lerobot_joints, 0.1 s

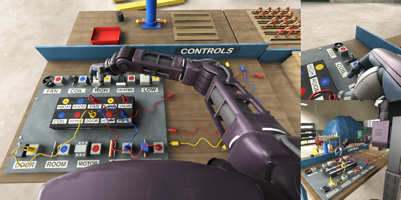R joints 65 8 -83 88 67 -41 48, 430 223 153, -39 46 -80, 75 66 2, 17, tips 12 19 104, 12 59 106, 5 37 62, -9 34 54, -18 33 50. Torso joints 726. Base. Head 0 62. Camera 116 -1 607, 47 0 -88, 0 -100 0
{"j1.pos": 64.6, "j2.pos": 8.3, "j3.pos": -82.5, "j4.pos": 88.3, "j5.pos": 67.0, "j6.pos": -41.4, "j7.pos": 47.5, "grip.pos": 21, "thumb_x.pos": 12.4, "thumb_y.pos": 18.7, "thumb_z.pos": 104.5, "index_x.pos": 12.4, "index_y.pos": 59.2, "index_z.pos": 105.5, "middle_x.pos": 5.4, "middle_y.pos": 36.7, "middle_z.pos": 62.1, "ring_x.pos": -8.7, "ring_y.pos": 34.4, "ring_z.pos": 54.5, "little_x.pos": -18.4, "little_y.pos": 32.9, "little_z.pos": 49.7, "t1.pos": 725.7, "forward.pos": 0.0, "left.pos": 0.0, "turn_left.pos": 0.0, "pan.pos": 0.0, "tilt.pos": 62.1}

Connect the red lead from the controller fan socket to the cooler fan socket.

{"j1.pos": 67.1, "j2.pos": 9.5, "j3.pos": -81.0, "j4.pos": 89.8, "j5.pos": 69.9, "j6.pos": -43.6, "j7.pos": 47.3, "grip.pos": 19, "thumb_x.pos": 12.4, "thumb_y.pos": 19.9, "thumb_z.pos": 104.5, "index_x.pos": 12.3, "index_y.pos": 58.8, "index_z.pos": 105.5, "middle_x.pos": 5.4, "middle_y.pos": 36.8, "middle_z.pos": 62.3, "ring_x.pos": -8.7, "ring_y.pos": 33.9, "ring_z.pos": 55.4, "little_x.pos": -18.0, "little_y.pos": 33.2, "little_z.pos": 49.2, "t1.pos": 725.6, "forward.pos": 0.0, "left.pos": 0.0, "turn_left.pos": 0.0, "pan.pos": 0.1, "tilt.pos": 62.0}
